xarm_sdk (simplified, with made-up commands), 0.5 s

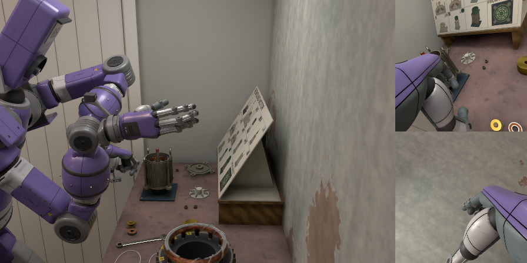R 545 -238 490, 83 53 18, 52 -85 10, 96, tips 15 -12 123, 21 106 124, 4 106 125, -13 107 122. L 377 37 162, 13 -7 -99, -74 -68 -5, 21, tips 16 -21 106, 17 -72 107, 6 -43 74, -10 -40 66. Base. Camera 525 -1099 747, 7 93 -35, 100 -8 0
right.set_servo_cartesian([544.6, -237.5, 489.6, 28.8, -78.5, -177.0])
right.set_gripper_position(850)
right.move_thumb(15.0, -12.1, 123.1)
right.move_index(21.1, 105.7, 124.2)
right.move_middle(4.0, 106.3, 125.3)
right.move_ring(-12.5, 106.7, 121.6)
left.set_servo_cartesian([376.9, 37.3, 161.6, -177.1, -7.8, -47.8])
left.set_gripper_position(188)
left.move_thumb(16.2, -21.4, 106.2)
left.move_index(16.7, -71.8, 107.2)
left.move_middle(6.0, -43.5, 74.2)
left.move_ring(-9.9, -40.2, 66.0)
base.move(0.0, 0.0, 0.0)

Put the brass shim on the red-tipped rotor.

right.set_servo_cartesian([544.8, -237.4, 489.1, 29.3, -78.3, -177.5])
right.move_thumb(14.9, -12.0, 123.1)
left.set_servo_cartesian([370.1, 25.9, 80.2, -175.9, -8.1, -56.3])
left.set_gripper_position(200)
left.move_thumb(16.2, -20.4, 106.2)
left.move_index(16.7, -72.8, 107.2)
left.move_middle(6.0, -43.8, 74.1)
left.move_ring(-9.6, -40.3, 66.1)
